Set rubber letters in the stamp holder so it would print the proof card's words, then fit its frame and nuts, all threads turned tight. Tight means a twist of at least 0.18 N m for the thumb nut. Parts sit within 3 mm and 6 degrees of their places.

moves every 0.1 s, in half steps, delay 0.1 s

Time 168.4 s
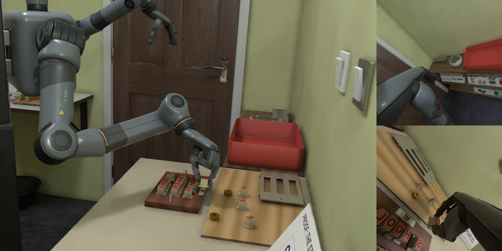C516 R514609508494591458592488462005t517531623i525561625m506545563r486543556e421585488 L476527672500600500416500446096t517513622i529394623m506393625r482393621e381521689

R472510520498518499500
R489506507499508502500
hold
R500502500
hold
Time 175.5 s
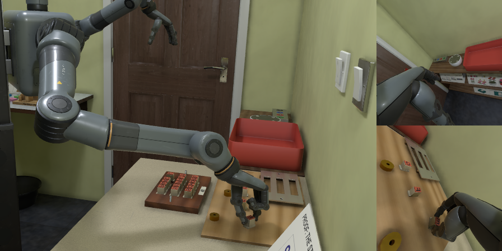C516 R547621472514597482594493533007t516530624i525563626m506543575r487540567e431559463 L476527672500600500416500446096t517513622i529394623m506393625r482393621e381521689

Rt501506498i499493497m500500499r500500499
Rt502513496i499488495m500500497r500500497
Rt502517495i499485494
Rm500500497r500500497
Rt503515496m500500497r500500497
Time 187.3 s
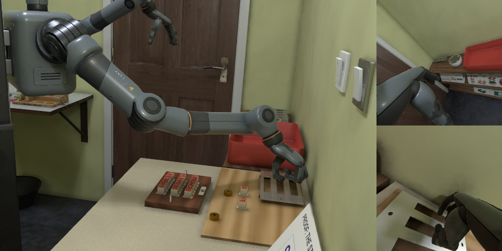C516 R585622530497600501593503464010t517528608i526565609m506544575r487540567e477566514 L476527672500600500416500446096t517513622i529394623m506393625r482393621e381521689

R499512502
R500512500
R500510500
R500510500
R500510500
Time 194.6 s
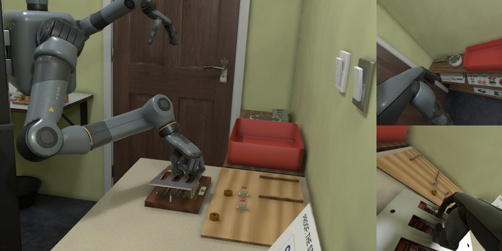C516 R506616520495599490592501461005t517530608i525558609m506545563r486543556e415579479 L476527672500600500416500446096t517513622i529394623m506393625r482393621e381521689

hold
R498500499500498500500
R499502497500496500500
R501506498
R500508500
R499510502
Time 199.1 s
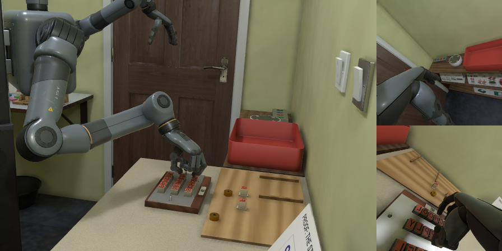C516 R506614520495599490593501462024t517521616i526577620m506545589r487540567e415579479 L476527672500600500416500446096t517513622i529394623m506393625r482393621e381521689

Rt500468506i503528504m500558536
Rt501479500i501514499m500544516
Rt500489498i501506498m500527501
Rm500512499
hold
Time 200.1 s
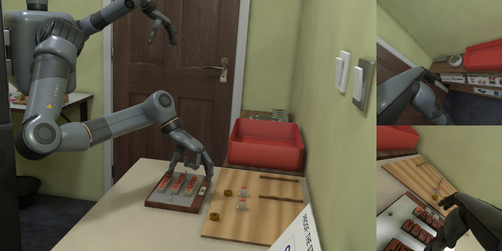C516 R510612519497600491599502488090t517495624i528599625m506604625r487540567e415574473 L476527672500600500416500446096t517513622i529394623m506393625r482393621e381521689

R551492495504414499500t500512500i499489500m500488500e530428434
R553498493506412500500t500511500i499491499m500488500
R551502493508414503500t500512500i499490500m500488500
R551502495506416502500i499489500m500488500
R551504495506418502500i499489500m500488500e590424481
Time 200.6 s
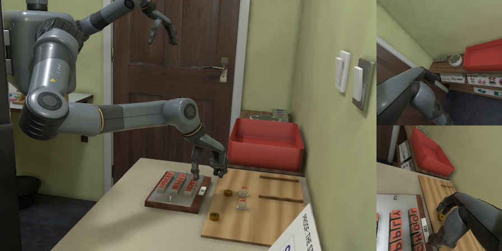C516 R524612518502600495577502563052t517514624i527581625m506584625r487540567e430552458 L476526672500600500416500446096t517513622i529394623m506393625r482393621e381521689

R551508493505418504500t500503500i500495500m500490500e594454506
R553510493505418504500t500502500i500496500m500495500e596488530
R551512495503420503500t500503500m500497500e596512547
R539514497503438503500t500499500i500499500m500499500
R526516499501458503500t500504499i500497499m500497499r500500499
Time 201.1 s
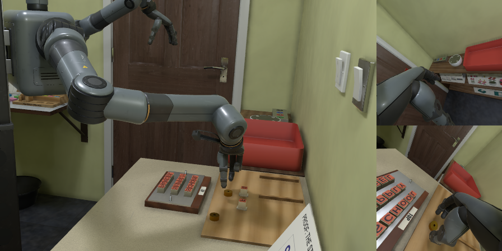C516 R537615517500600500517500599040t517518624i526574625m506574625r487540567e454549466 L477527672500600500416500446096t517513622i529394623m506393625r482393621e381521689

R511510500500476500500t500501500i500499500m500499500r500499500
R502502501500492500500t500504500i500498500m500498500r500499500
Rt500501500i500501500m500501500r500500501
hold
R501502498m500501500
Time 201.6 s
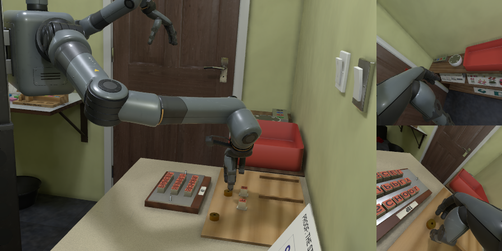C516 R539617517500600500506500600036t517520623i526573624m506573624r487540567e458550470 L476526672500600500416500446096t517513622i529394623m506393625r482393621e381521689

R500504500
R497508503
R495510502
R495510502
R495508502
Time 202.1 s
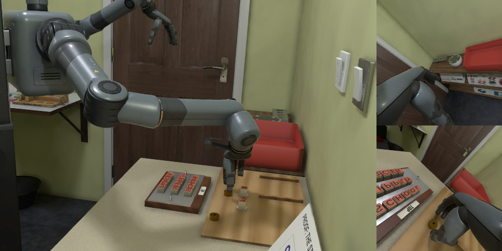C516 R538619517500600500506500600037t517520623i526573624m506574624r487540567e457551470 L476527672500600500416500446096t517513622i529394623m506393625r482393621e381521689

R495510502
R497510501
R499510502
R500512500
R500512500
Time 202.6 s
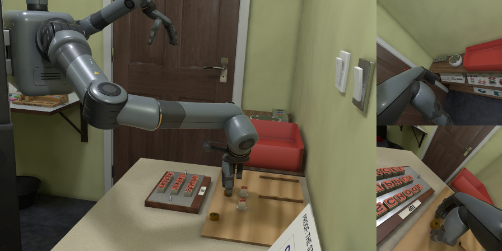C516 R537622518500600500506500600037t517520623i526573624m506574624r487540567e457552470 L476527672500600500416500446096t517513622i529394623m506393625r482393621e381521689

R500512500
R500510500
R500510500
R500510500
R500500500
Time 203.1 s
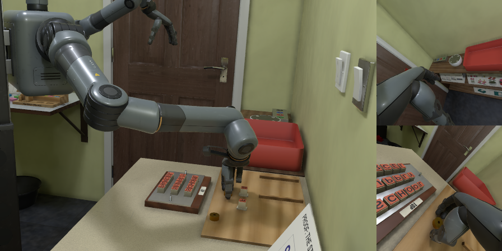C516 R537624518500600500506500600037t517520623i526573624m506574624r487540567e457554471 L476526672500600500416500446096t517513622i529394623m506393625r482393621e381521689

hold
hold
hold
hold
hold
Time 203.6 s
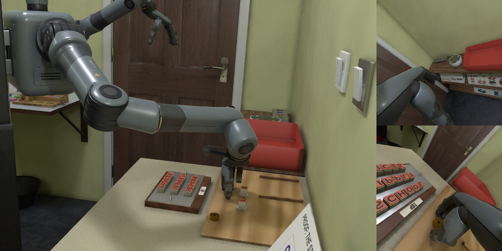C516 R537624518500600500506500600037t517520623i526573624m506574624r487540567e457554471 L476527672500600500416500446096t517513622i529394623m506393625r482393621e381521689

Rt500503500i500498500m500497500
Rt500504500i500496500m500495500
Rt500504500
Rt500503500i500496500m500495500
R501500498t500503500i500496500m500495500
R501498498t500503500i500496500m500495500
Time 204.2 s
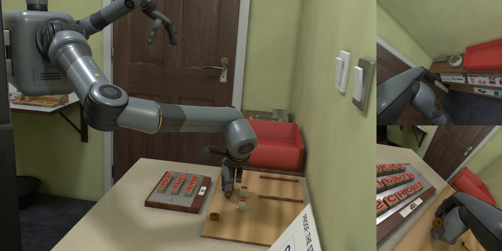C516 R537624518500600500506500600026t517525623i525569624m506567624r487540567e457554471 L476527672500600500416500446096t517513622i529394623m506393625r482393621e381521689

R500490500t500503500i500496500m500495500
R500480500t500503500i500496500m500495500
R498466499t500504500i500496500m500495500
R495456502500498500500t500504500i500496500m500495500
R485462514500486500500t500504500i500496500m500495500
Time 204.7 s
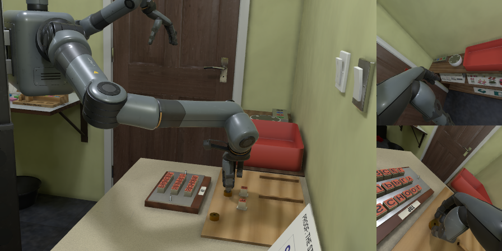C516 R537617518500600500506500600015t517530623i525562624m506559625r487540567e457551469 L476527672500600500416500446096t517513622i529394623m506393625r482393621e381521689

R469474527500470500500t500504500i500496500m500495500
R450480546500450500500t500504500i500496500m500495500
R434482561500434500500t500504500i500496500m500495500
R425484567499428502500t500504500i500495500
R425490567499428502500t500504500i500495500
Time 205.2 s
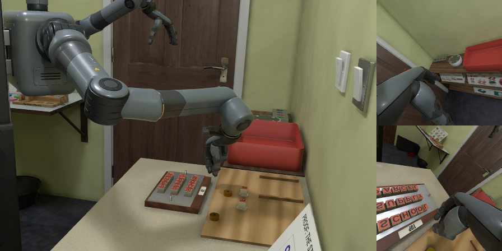C516 R522611531501600500458500591002t517535623i524556625m506552625r487540567e459549470 L476527672500600500416500446096t517513622i529394623m506393625r482393621e381521689

R428498566499430502500t500504500i500495500
R432502561499434502500t500504500
R450506546500450500500t500504500
R468510529500468500500t500502499i500498499m500499499r500500499
R483508513499484502500t501508497i500494498m500496498r500500498
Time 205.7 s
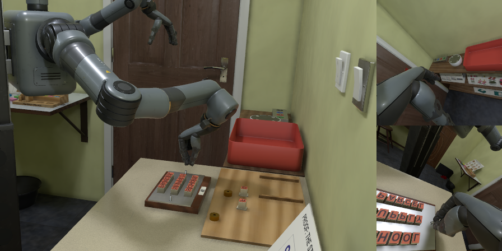C516 R507612545501600500418501557000t517540624i524552625m506551625r487540567e464552476 L476527672500600500416500446096t517513622i529394623m506393625r482393621e381521689

R494502504t501513495i499492497m500493497r500500497
Rt500506498i500496499m500497499r500500497
Rt500502499i500498499m500501500r500500497
R503498497m500501500r500500497
R515492486500502500500e504488495
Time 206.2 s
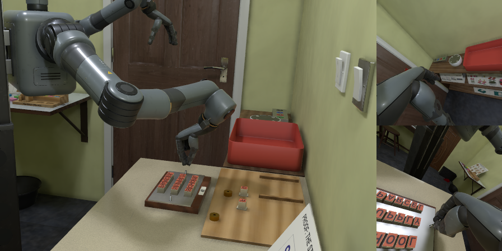C516 R506612545500600499417500555000t517540623i524552625m506550624r487540562e465552477 L476527672500600500416500446096t517513622i529394623m506393625r482393621e381521689

R531486473500506500500t501502500r500501498
R554488456502510501500t500497501i500504501m500505501r500500501
R573494439502514501500t500487501i501512501m500515501r500500503
R578502434500516500500t500481500i502520500m500522500r500500505
R579510433500514500500t500483500i502518500m500518500r500500504
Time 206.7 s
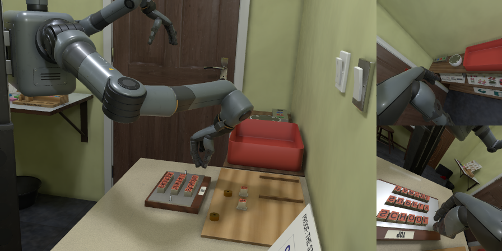C516 R522610532500600500423499564016t517530624i525562625m506563625r487540564e468549478 L476526672500600500416500446096t517513622i529394623m506393625r482393621e381521689

R576518436500514500500t500490500
R569522442499514497500
R552524455499510497500
R533524472498506499500
R518516485
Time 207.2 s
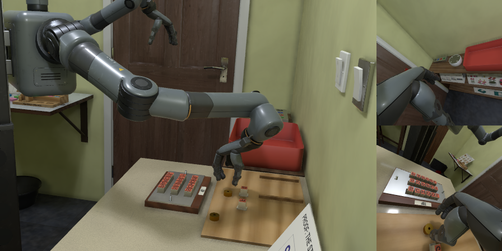C516 R538616518499600501430499571037t517520624i526574625m506573625r487540566e475550487 L476527672500600500416500446096t517513622i529394623m506393625r482393621e381521689

hold
hold
hold
hold
R498504499
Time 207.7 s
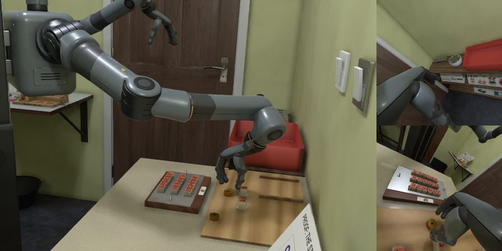C516 R539617518500600500430500571037t517520624i526574625m506573625r487540566e475550487 L476527672500600500416500446096t517513622i529394623m506393625r482393621e381521689

R496508499
R494510500
R494510498501500498500
R494510498
R496508499
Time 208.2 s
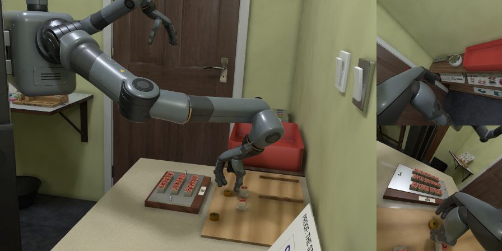C516 R538620517501600500430500571037t517520624i526574625m506573625r487540566e474551486 L476527672500600500416500446096t517513622i529394623m506393625r482393621e381521689

R498510499
R500512500
R499510502
R499510502
R500512500
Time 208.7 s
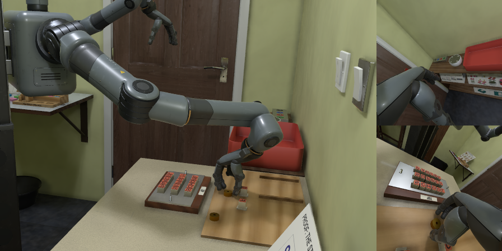C516 R537622517501600500430500571037t517520624i526574625m506573625r487540566e474553487 L476527672500600500416500446096t517513622i529394623m506393625r482393621e381521689

R500512500
R500510500
R500500500
hold
hold
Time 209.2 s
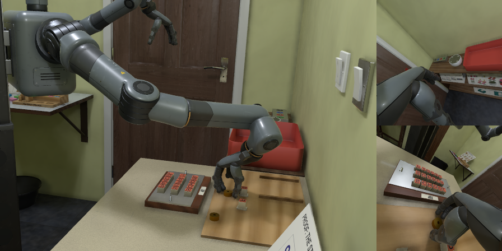C516 R537624518500600500430500571037t517520624i526574625m506573625r487540566e474553488 L476527672500600500416500446096t517513622i529394623m506393625r482393621e381521689

hold
Ri500500499
hold
Rt500503500i500498500m500499500
Rt500506500i500496500m500495500
R500498500499500502500
Rt500505500i500495500m500495500
Rt500505500i500496500m500495500
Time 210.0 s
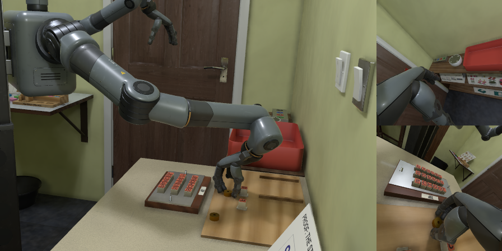C516 R537624518500600500430500571028t517525624i526570624m506569625r487540566e475553489 L476526672500600500416500446096t517513622i529394623m506393625r482393621e381521689

Ri500496500m500495500
Rt500504500i500495500m500495500
Rt500500499m500499500
Ri500498500m500501500
Rt501507498m500497498
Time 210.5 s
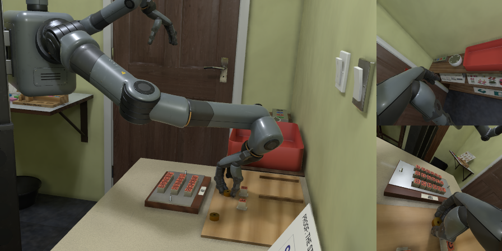C516 R537624518500600500430500571021t517527624i525565625m506564625r487540566e475553489 L476527672500600500416500446096t517513622i529394623m506393625r482393621e381521689

Rt501514497i500497499m500494498r500500497
R500494500i500496498
R500484500i500495498m500494498r500500497
R498470499i500494498r500500497
R497456501r500500497
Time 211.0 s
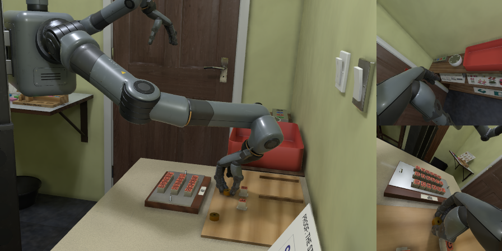C516 R537621517500600500430500571018t517530623i525565624m506564625r487540563e474552487 L476527672500600500416500446096t517513622i529394623m506393625r482393621e381521689

R490458511500498500500m500493497r500500497
R476468521500494500500r500500497
R454478541500490500500t501512497
R435480558500488500500t501514496i499493498m500492497r500501498
R425484567500486500500t501515496r500501498
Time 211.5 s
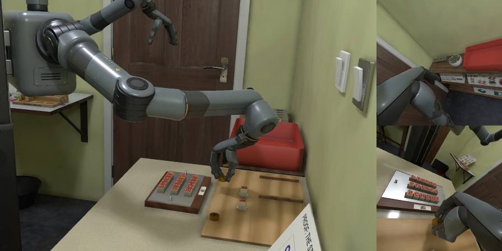C516 R530612524500600500426501567018t517530623i525565624m506564624r487540559e469550480 L476527672499600500416499446096t517513622i529394623m506393625r482393621e381521689

R425490569500486500500
R427496568502486501500r500501499
R430502564501486503500e489506494
R443506552501490503500
R461510533500494500500
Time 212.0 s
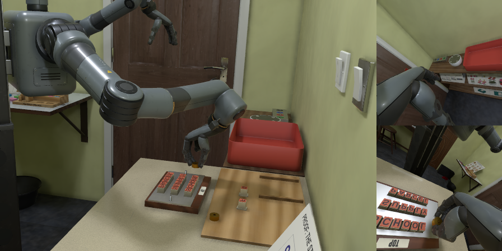C516 R510611542500600499418500557017t517530623i525565624m506564624r487542557e465552476 L476527672500600500416500446096t517513622i529394623m506393625r482393621e381521689

R479508518502496501500
hold
hold
R500500500
hold
